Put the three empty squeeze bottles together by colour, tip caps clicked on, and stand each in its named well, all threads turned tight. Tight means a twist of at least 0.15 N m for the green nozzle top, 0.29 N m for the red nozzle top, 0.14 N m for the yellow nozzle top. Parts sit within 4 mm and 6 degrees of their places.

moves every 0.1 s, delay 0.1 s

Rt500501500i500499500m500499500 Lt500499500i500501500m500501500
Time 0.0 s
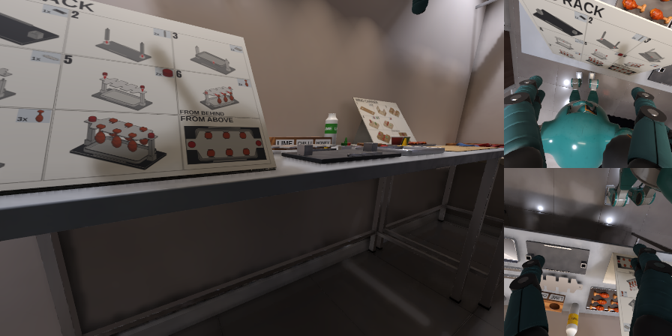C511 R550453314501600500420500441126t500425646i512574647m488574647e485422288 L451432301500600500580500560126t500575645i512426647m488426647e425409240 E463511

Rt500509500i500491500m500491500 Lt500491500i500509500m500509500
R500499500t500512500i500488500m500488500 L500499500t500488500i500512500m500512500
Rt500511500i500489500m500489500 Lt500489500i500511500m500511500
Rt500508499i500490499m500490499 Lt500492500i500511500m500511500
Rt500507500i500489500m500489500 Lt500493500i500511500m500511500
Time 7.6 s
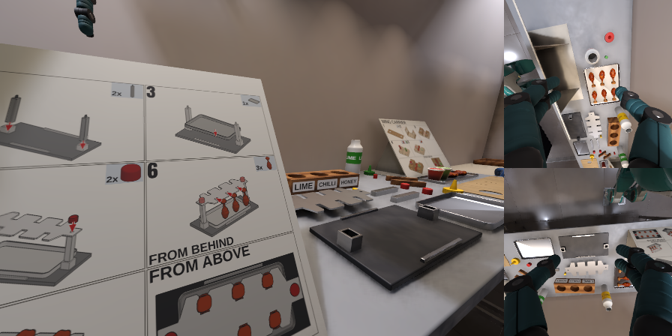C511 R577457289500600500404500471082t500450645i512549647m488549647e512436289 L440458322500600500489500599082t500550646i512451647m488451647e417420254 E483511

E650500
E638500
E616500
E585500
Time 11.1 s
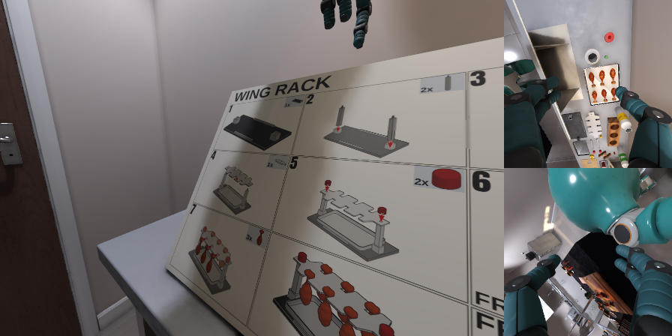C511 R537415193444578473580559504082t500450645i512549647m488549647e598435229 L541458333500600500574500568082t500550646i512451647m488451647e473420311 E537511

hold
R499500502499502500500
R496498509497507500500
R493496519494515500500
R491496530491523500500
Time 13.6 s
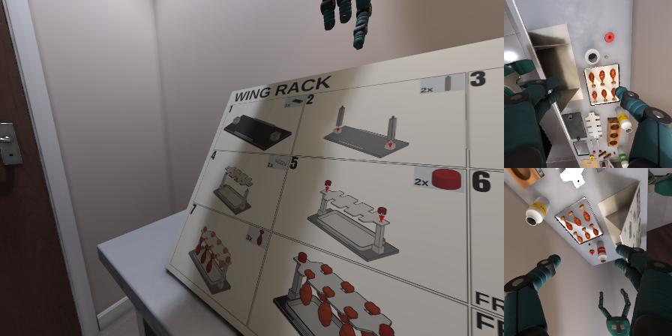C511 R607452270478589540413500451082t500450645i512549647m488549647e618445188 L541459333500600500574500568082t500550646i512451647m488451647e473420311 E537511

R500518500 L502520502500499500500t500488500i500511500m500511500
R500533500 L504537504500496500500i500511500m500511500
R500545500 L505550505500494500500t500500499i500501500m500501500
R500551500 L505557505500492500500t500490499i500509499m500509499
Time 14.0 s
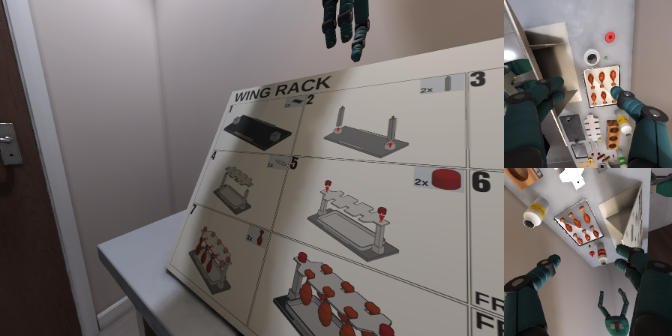C511 R607459270478589540413500451082t500450645i512549647m488549647e619448185 L542467334500600500572500570065t500541646i512459647m488459647e472423313 E537511

R500550499 L506557505500492500500t500498500i500502500m500502500
R500540499 L505547504500494499500t500487499i500510499m500510499
R500530500 L504536503500496499500t500501500i500501500m500501500e502512507
R499520500 L502524502500497500500e502505502
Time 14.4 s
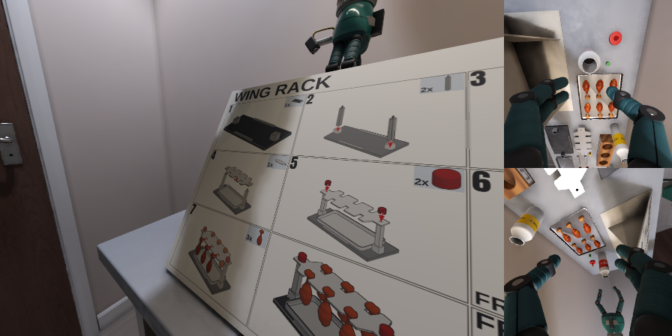C511 R607480270478589540413500451082t500450645i512549647m488549647e621455177 L544490336500600500564500577054t500535645i512464647m488464647e472431319 E537511

R499513500 L501516501i500497500m500497500
R500507500 L501508501i500498500m500498500
L500505501
hold
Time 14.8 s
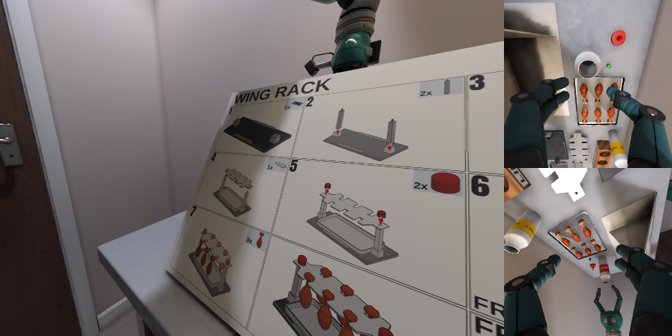C511 R607487270478589540413500451082t500450645i512549647m488549647e621457176 L545499336500600500562500578056t500537645i512464646m488464646e473434320 E537511

R500500500
hold
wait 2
L496503503t500495500i500505500m500505500
L492508506
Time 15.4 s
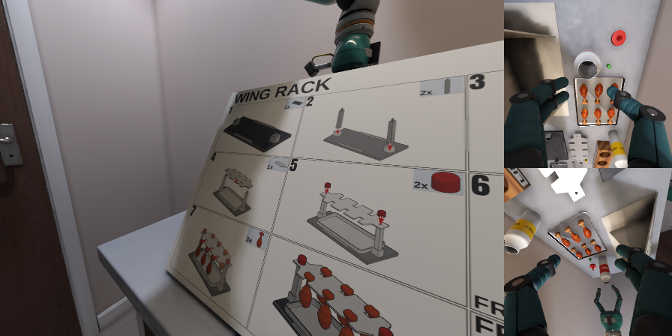C511 R607487270478589540413500451082t500450645i512549647m488549647e621457176 L545499336500600500562500578056t500537645i512464646m488464646e473434320 E537511

L491516508i500505500m500505500
L492521507499500499500t500496500i500505500m500505500
L495521504t500496500i500505500m500505500
L498516501t500496500i500505500m500505500
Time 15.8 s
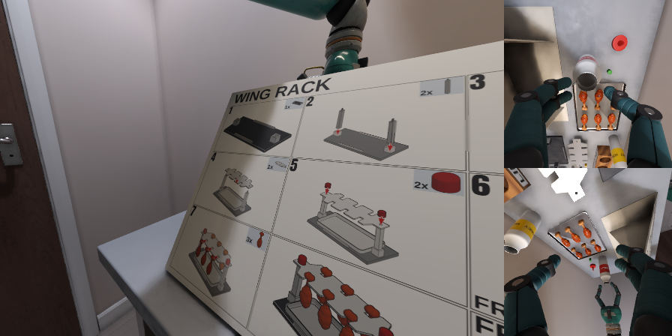C511 R607487270478589540413500451082t500450645i512549647m488549647e621457176 L542505339500600500562500578046t500532645i512469647m488469647e470436322 E537511

L500510500t500496500i500505500m500505500
Lt500496500i500505500m500505500
L500501500t500496500i500505500m500505500
Lt500496500i500505500m500505500
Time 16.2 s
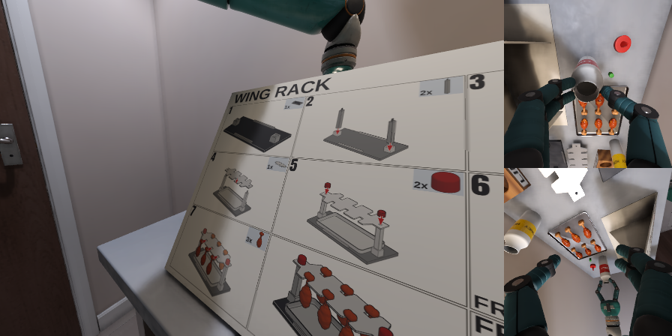C511 R607487270478589540413500451082t500450645i512549647m488549647e621457176 L541509339501600499562500578035t500527645i512475646m488475646e469438324 E537511

Lt500496500i500505500m500505500
Lt500501500i500499500m500505500
Li500499500m500505500
Lt500496499i500503499m500502499
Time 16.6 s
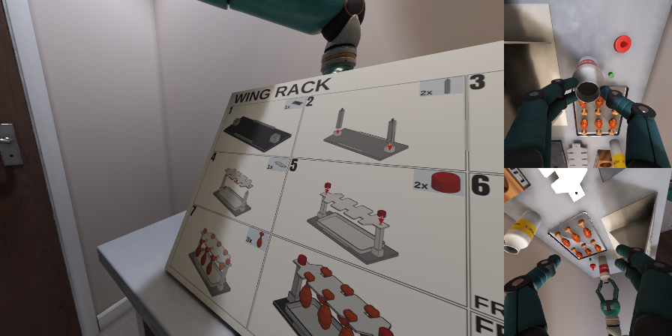C511 R607487270478589540413500451082t500450645i512549647m488549647e621457176 L541510339501600500562500578029t500525645i512477647m488480647e469438324 E537511

Lt500490497i500508498m500504498
Lt500490498m500503499
Lt500492498i500506499m500504499
Lt500492498i500507498m500505498
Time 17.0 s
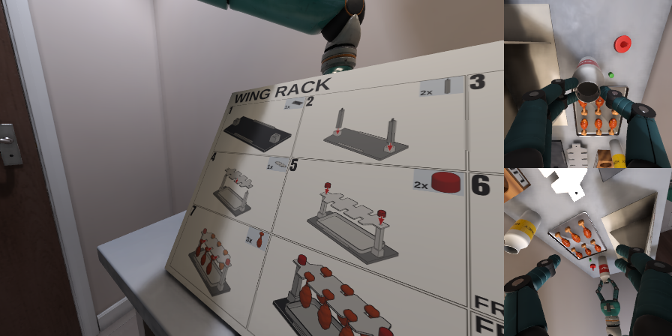C511 R607487270478589540413500451082t500450645i512549647m488549647e621457176 L541510339501600499562500578027t500524645i512478647m488480646e469438324 E537511

Lt500492498i500508498m500506498
Lt500491498
hold
hold
L500494500
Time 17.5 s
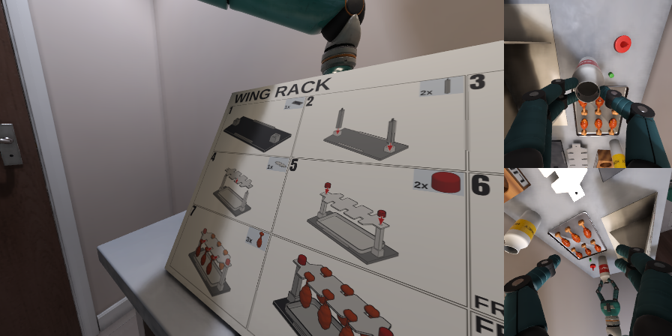C511 R607487270478589540413500451082t500450645i512549647m488549647e621457176 L541509339501600500562500578027t500523645i512478647m488480646e469438324 E537511

L500487500
L500477500
L500472500500499500500
L500473499
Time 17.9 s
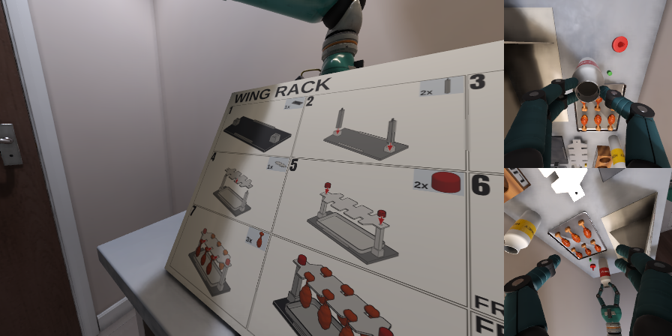C511 R607487270478589540413500451082t500450645i512549647m488549647e621457176 L541502339501600500562500579027t500523645i512478647m488480646e469436323 E537511

L500480499500499500500
L500487500
L500491501
L500495500
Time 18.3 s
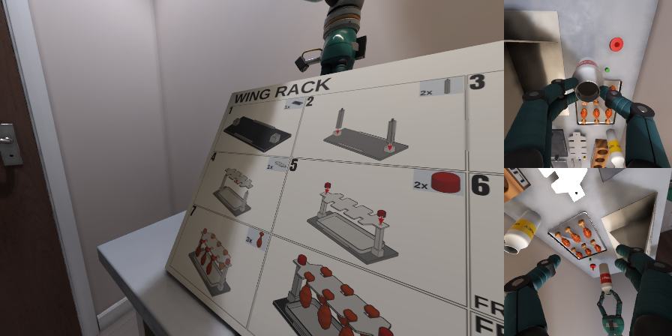C511 R607487270478589540413500451082t500450645i512549647m488549647e621457176 L541495339501600500561500579027t500523645i512478647m488480646e469433321 E537511

hold
L501499500
hold
L500500500
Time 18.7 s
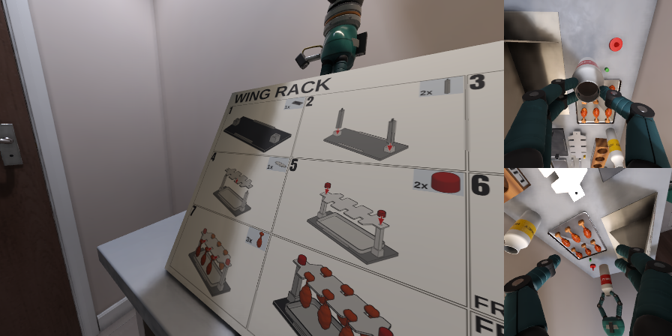C511 R607487270478589540413500451082t500450645i512549647m488549647e621457176 L541493339501600500561500579027t500523645i512478647m488480646e469433321 E537511

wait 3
B500499499
B500494494
B501488488
B501481481
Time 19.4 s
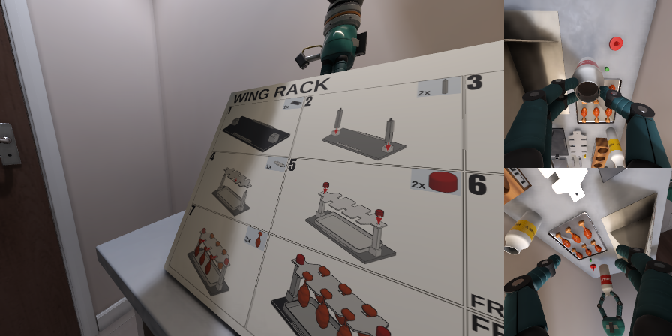C512 R607487270478589540413500451082t500450645i512549647m488549647e621457175 L541494339501600499561500579027t500523645i512478647m488480646e469433320 E537511

B502475476
B502471472
R501500499 B502468469
B502466466
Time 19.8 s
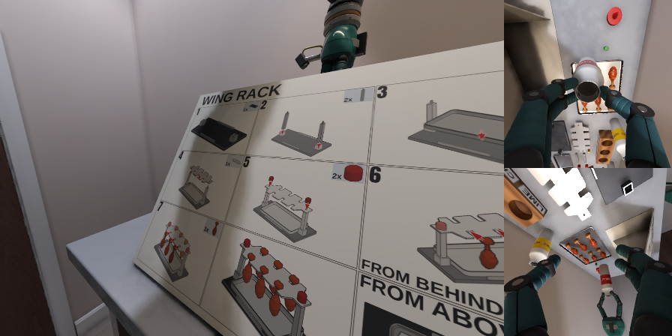C511 R607487270478589540413500451082t500450645i512549647m488549647e621457176 L541494339501600499561500579027t500523645i512478647m488480646e469433321 E537511

B502466465
B502466465
B502467467
B502470470
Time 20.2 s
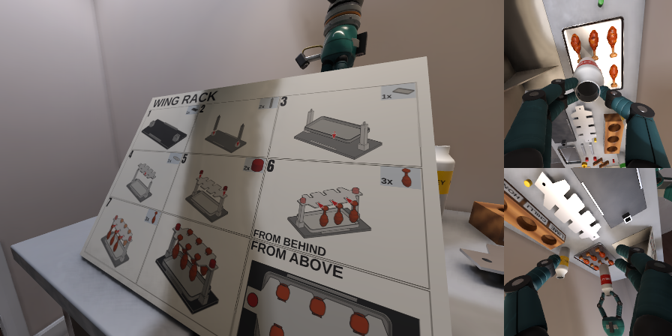C511 R607487270478589540413500451082t500450645i512549647m488549647e621457176 L541494339501600500561500579027t500523645i512478647m488480646e469433321 E537511

B501475475
B501479480
B501485485
B501491491
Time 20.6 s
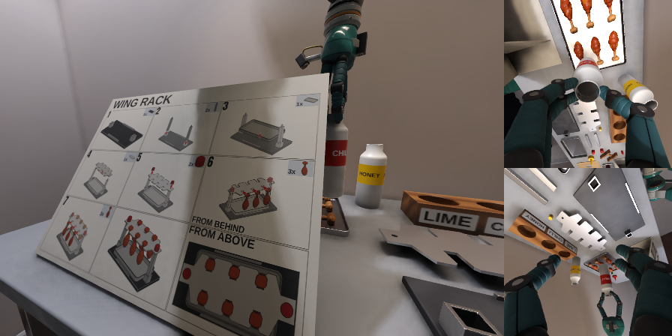C511 R607487270478589540413500451082t500450645i512549647m488549647e621457176 L541494339500600500561500579027t500523645i512478647m488480646e469433321 E537511

B501496496
B504495494
B508489486
B513481477
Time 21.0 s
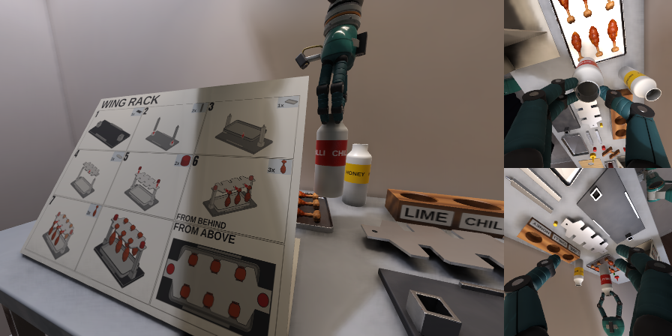C511 R607487270478589540413500451082t500450645i512549647m488549647e621457176 L541493339501600500561500579027t500523645i512478647m488480646e469433321 E537511

B517474471
B520469465
B522467462
B522466460
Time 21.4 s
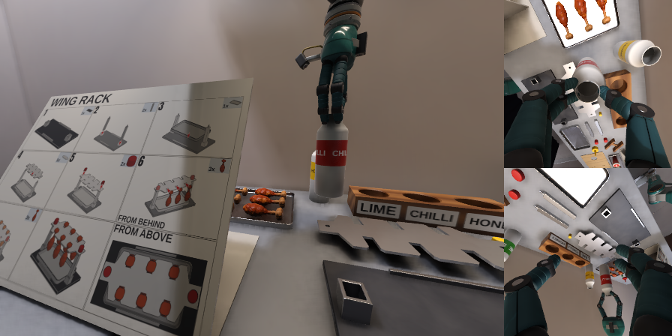C511 R607487270478589540413500451082t500450645i512549647m488549647e621457175 L541494339501600499561500579027t500523645i512478647m488480646e469433321 E537511

B522466460
B521467462
B519471467
B515477473
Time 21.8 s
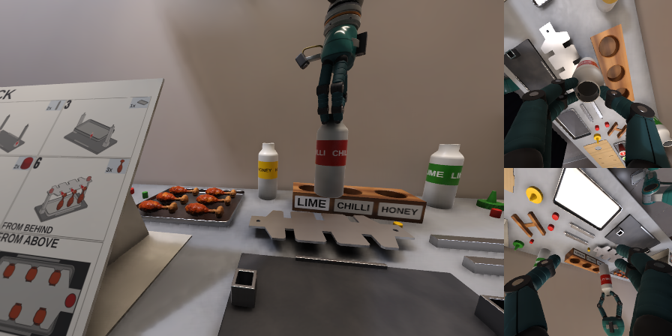C511 R607487270478589540413500451082t500450645i512549647m488549647e621457175 L541494339500600500561500579027t500523645i512478647m488480646e469433321 E537511

B511483480
B507490488
hold
hold
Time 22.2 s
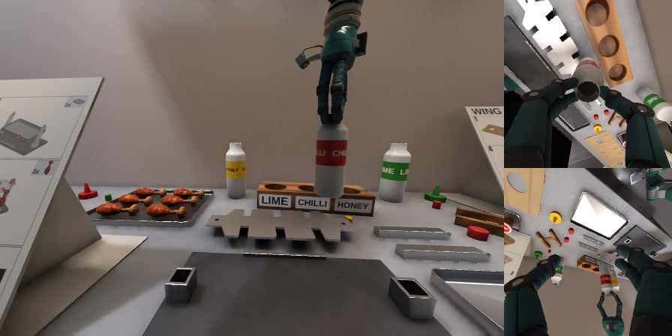C511 R607487270478589540413500451082t500450645i512549647m488549647e621457176 L541494339500600500561500579027t500523645i512478647m488480646e468433321 E537511

hold
hold
hold
hold
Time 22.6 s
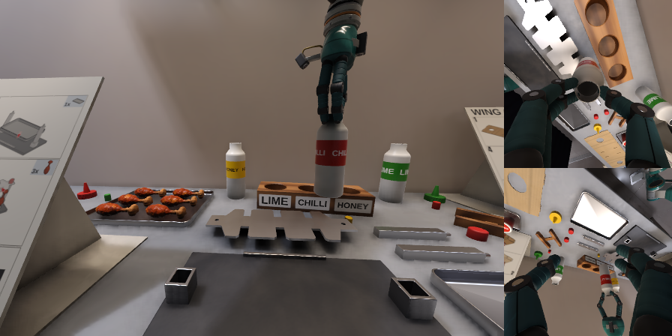C511 R607487270478589540413500451082t500450645i512549647m488549647e621457176 L541494339501600500561500579027t500523645i512478647m488480646e469433321 E537511

hold
hold
L502496506500498500500
L505493513500495500500
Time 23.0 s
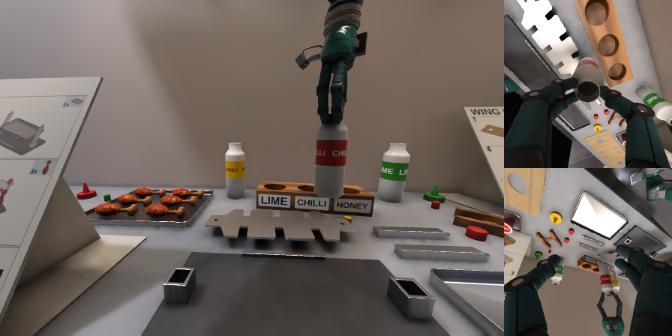C511 R607487270478589540413500451082t500450645i512549647m488549647e621457176 L541494339501600500561500579027t500523645i512478647m488480646e469433321 E537511

L508493523500489500500
L510495531500484500500
L510499530500484500500
L508502524501487501500t500490497i500509498
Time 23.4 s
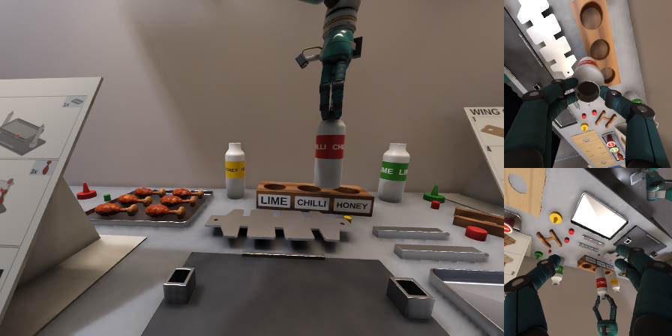C511 R607487270478589540413500451082t500450645i512549647m488549647e621457176 L544491349501600499548500588027t500523645i512478647m488480646e475435320 E537511

L506503517501492501500t500490496i500510497
L504502511500496500500
L502501507
L501500503501499500500
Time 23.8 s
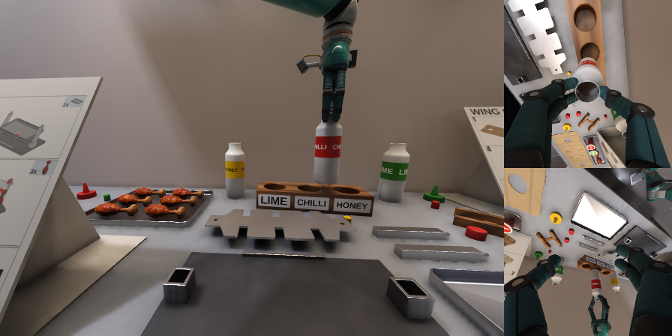C511 R607487270478589540413500451082t500450645i512549647m488549647e621457176 L547492357500600499536501593027t500523645i512478647m488480646e483440318 E537511

L501500501
hold
hold
hold
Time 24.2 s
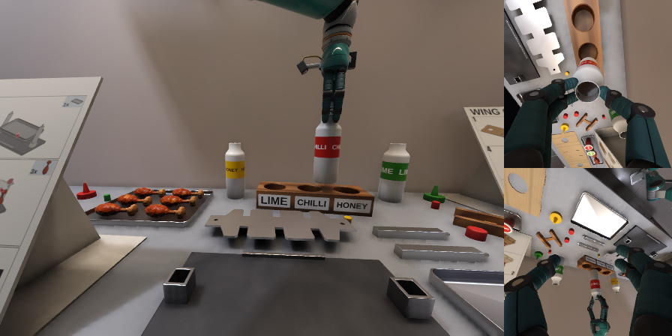C511 R607487270478589540413500451082t500450645i512549647m488549647e621457176 L547492358500600500535500594027t500523645i512478647m488480646e484440318 E537511

hold
L493501503
L487503506499500500500
L482507508
L482512508498500501500
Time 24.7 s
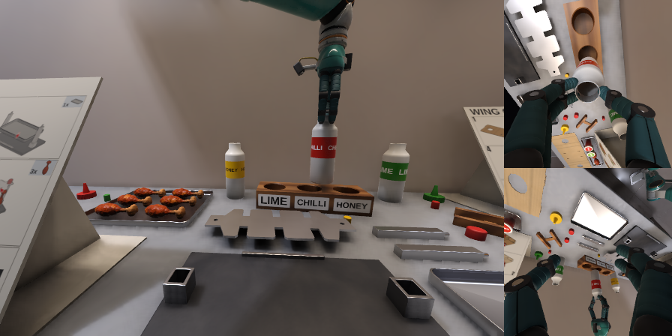C511 R607487270478589540413500451082t500450645i512549647m488549647e621457176 L544493359500600500535500594027t500523645i512478647m488480646e481440319 E537511

L488519505
L496524502
L500524500
L501521500
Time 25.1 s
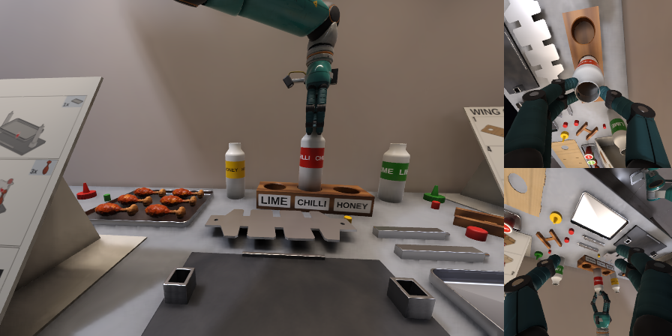C511 R607487270478589540413500451082t500450645i512549647m488549647e621457176 L539500361499600498535502594027t500523645i512478647m488480646e476442323 E537511

L500514500t500490497
L500507500m500507499
L500503500t500489497i500511497
Lm500507498
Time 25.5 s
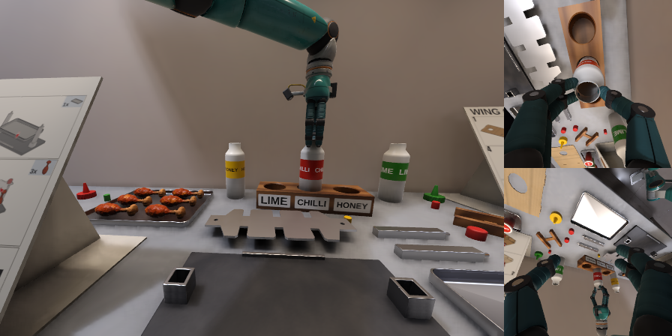C511 R607487270478589540413500451082t500450645i512549647m488549647e621457176 L539507361499600498535502594027t500523645i512478647m488480646e476445324 E537511

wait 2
Lt500494498i500506498m500504499
L500500500t500500499i500500501m500500501
Lt500502500i500498500m500498500
L500498500t500503500i500497500m500497500
L500492500t500503500i500496499m500496499
L498485500500499500500t500508501i500492500m500490500
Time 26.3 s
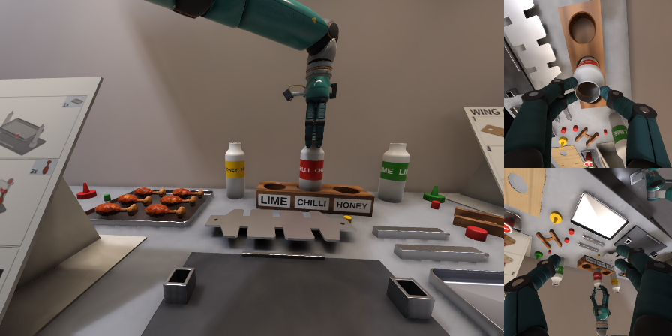C511 R607487270478589540413500451082t500450645i512549647m488549647e621457176 L539506361499600498535502594031t500525645i512476647m488479647e476445324 E537511

L489483501500494500500t500515501i500485500m500483500
L476485503500487500500i500486500m500484500
L460490504500482500500e460481504
L449494505501480501500e451482505
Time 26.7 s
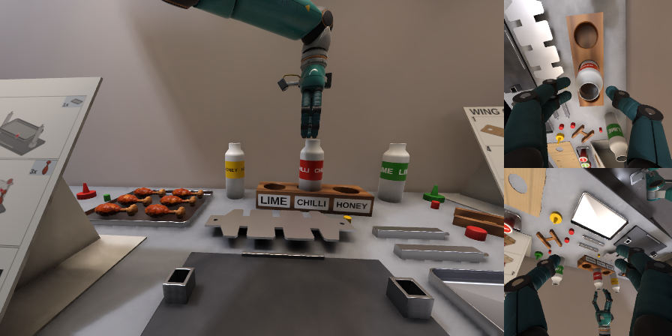C511 R607487270478589540413500451082t500450645i512549647m488549647e621457176 L534500361499600498526502597056t500538646i512464647m488465647e471441324 E537511

L443496506501479501500e446488503
L443499506500479500500e447491500
L442500506500479500500e449494498
L442502506500479501500
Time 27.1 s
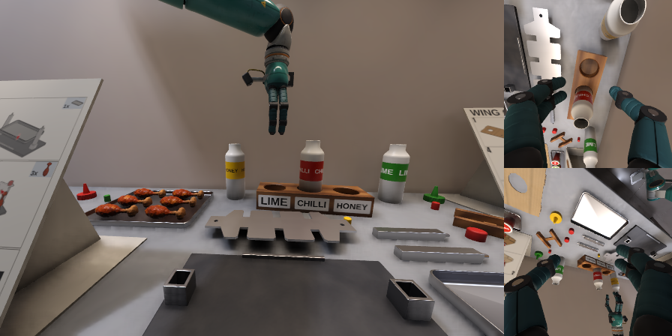C511 R607487270478589540413500451082t500450645i512549647m488549647e621457175 L511499363499600499495501600064t500541646i512460647m488460647e448435325 E537511

L443502506500480500500
L441505506500480500500
L441508507500481500500
L441510508500482501500
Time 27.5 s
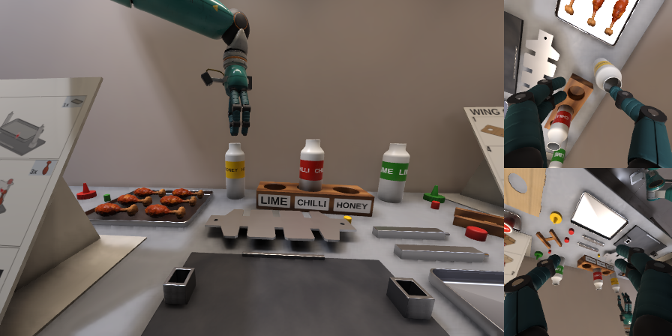C511 R607487270478589540413500451082t500450645i512549647m488549647e621457176 L486500366500600499465501594064t500541646i512460647m488460647e426436322 E537511

L442512508500483501500
L442514507500483501500
L442515507500484500500
L441516507500484500500
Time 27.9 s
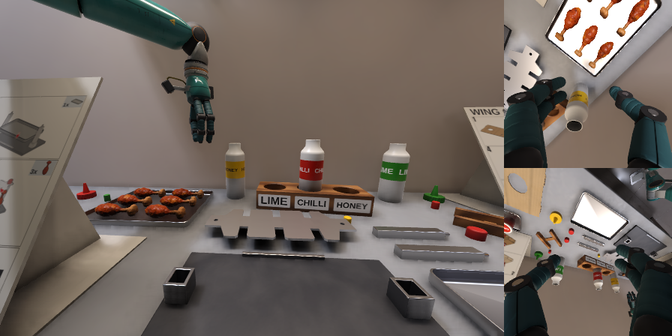C511 R607487270478589540413500451082t500450645i512549647m488549647e621457175 L461505368499600499442500581064t500541646i512460647m488460647e408442317 E537511

L441517508500485500500
L441518508500486501500
L441518508501487501500
L441518508501487500500
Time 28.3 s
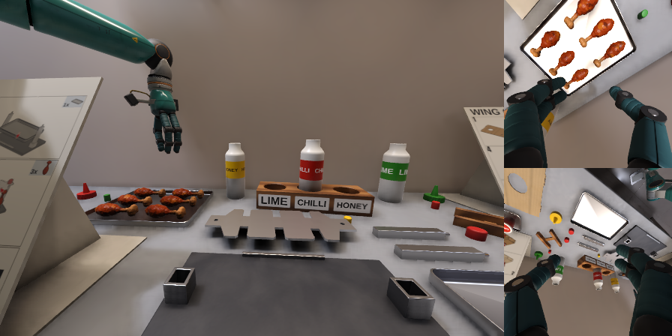C511 R607487270478589540413500451082t500450645i512549647m488549647e621457176 L435512371500600499425500566064t500541646i512460647m488460647e394449310 E537511

L441518508500488500500
L440519508500489500500
L440519508500490500500
L441519508501491500500
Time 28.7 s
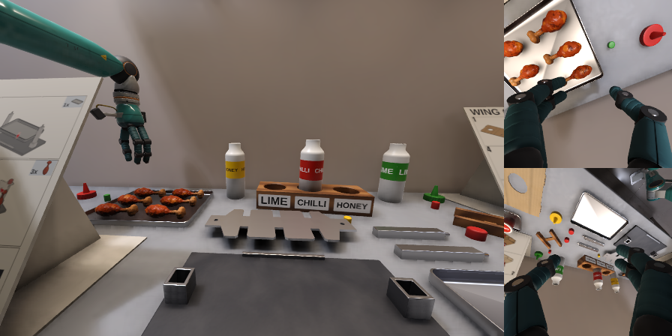C511 R607487270478589540413500451082t500450645i512549647m488549647e621457176 L409520374500600499414500551064t500541646i512460647m488460647e387453304 E537511

L443518508501493501500
L447517507500494501500
L458514506500495500500
L468511505501497500500
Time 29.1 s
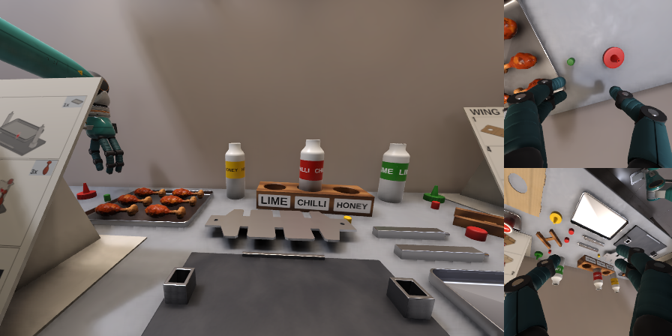C511 R607487270478589540413500451082t500450645i512549647m488549647e621457176 L384528377500600499409500541064t500541646i512460647m488460647e388454305 E537511

L478507504
L486505502500499501500
L493503501
L497501501
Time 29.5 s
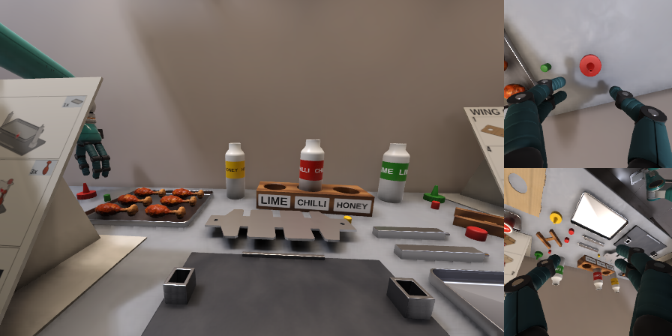C511 R607487270478589540413500451082t500450645i512549647m488549647e621457176 L374531378500600500408500538064t500541646i512460647m488460647e391455308 E537511

hold
hold
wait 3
L498505494t500495500i500505500m500505500
L496511489500500499500
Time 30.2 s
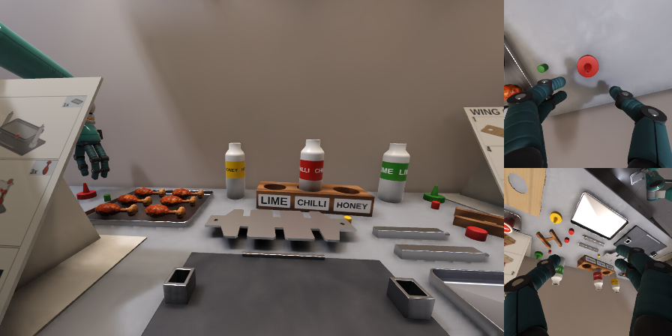C511 R607487270478589540413500451082t500450645i512549647m488549647e621457176 L373531379499600500408499538064t500541646i512460647m488460647e391455309 E537511

L495520487t500495500i500505500m500505500
L496528490t500495500i500505500m500505500
L498528494t500495500i500505500m500505500
L500521498t500494500i500505500m500505500
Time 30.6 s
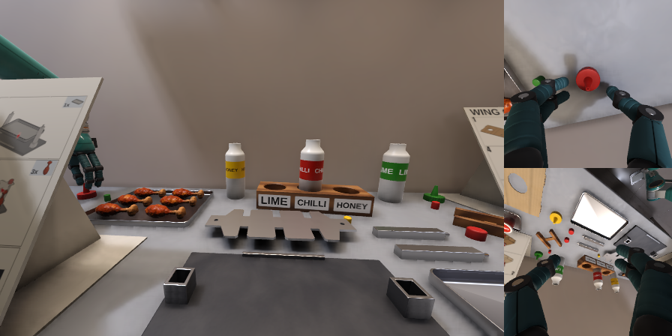C511 R607487270478589540413500451082t500450645i512549647m488549647e621457176 L371540374500600500408500538054t500536646i512465647m488465647e389455307 E537511

L501513500t500494500i500505500m500505500
L500507500t500494500i500505500m500505500
Lt500494500i500505500m500505500
Lt500494500i500505500m500505500
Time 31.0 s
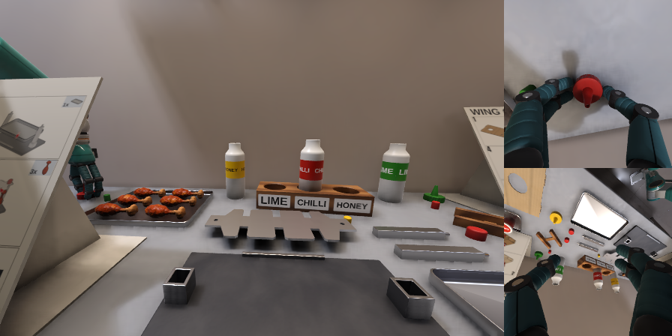C511 R607487270478589540413500451082t500450645i512549647m488549647e621457176 L371546374500600500408500538041t500529646i512470647m488471647e391456309 E537511

Lt500494500i500505500m500505500
Lt500497499i500501500m500501500
L501501500500500499500t500488496i500508498m500507498
Lt500479492i500515495m500514495
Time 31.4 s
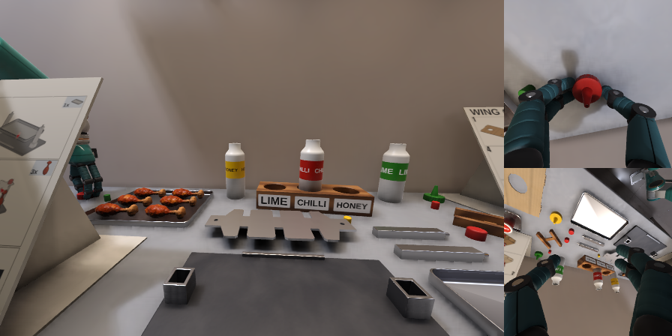C511 R607487270478589540413500451082t500450645i512549647m488549647e621457176 L371546374500600500408500538037t500527646i512473647m488474647e390456309 E537511

Lt500473489i500520493m500520493
Lt500475490
R499500501 L501499500t500475490i500520494
R496502506 L502493500
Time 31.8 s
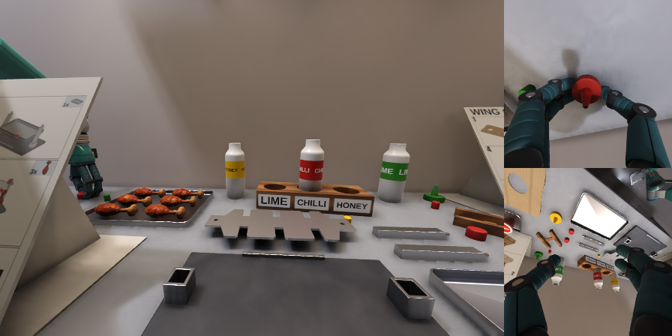C511 R607487270478589540413500451082t500450645i512549647m488549647e621457176 L371546374500600500408500538033t500525645i512474646m488475646e391456309 E537511

R490506514501499501500 L506485499500499500500
R482511527503497503500 L521479499500498500500
R474515537504496505500 L537474499500497500500
R470517544505495506500 L550473498500496500500
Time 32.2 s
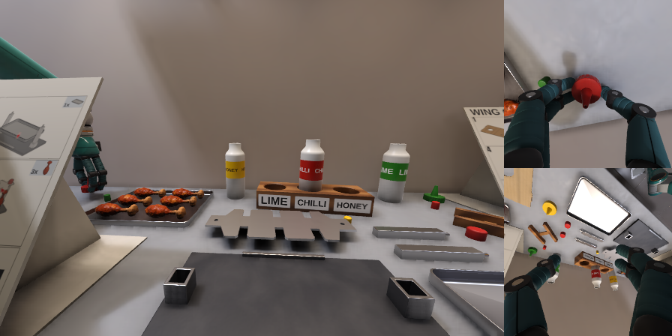C511 R601490278474587541414499448082t500450645i512549647m488549647e622459181 L378539373501600500407500536033t500525645i512474646m488475646e388455305 E537511

R468519547507494507500 L557474497499495500500
R467519548509493508500 L560476495499495500500
R467519548510493509500 L561476494500496500500
R467518548511492510500 L561476492500496500500
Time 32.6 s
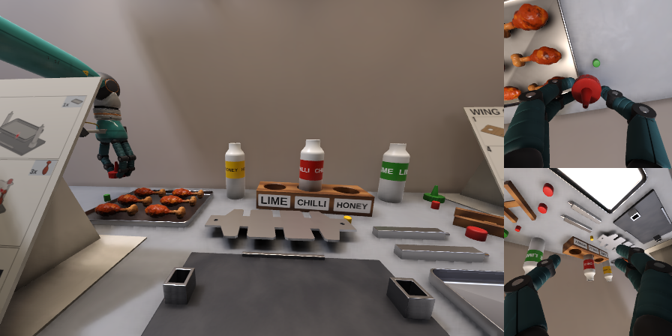C511 R587498299461579547420496440082t500450645i512549647m488549647e622468198 L402528372500600500405500530033t500525645i512474646m488475646e385454301 E537511

R468519547511492510500 L560477492499495499500
R468519547511493509500 L561477492499495499500
R467519548512493509500 L562477492500495500500
R467519548512494509500 L561478491500495500500
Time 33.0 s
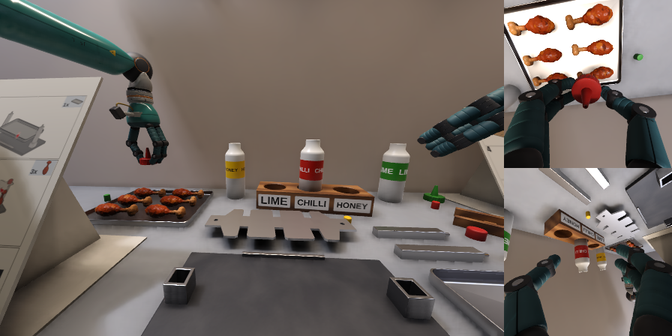C511 R572506319445565552428495430082t500450645i512549647m488549647e617481214 L429518369500600500403500524033t500525645i512474646m488475646e389452305 E537511

R468519548511494508500 L560479492499495499500
R469518547509495507500 L562479493499496499500
R471516543507497506500 L562480494499496500500
R475513535506498504500 L563481494500495500500
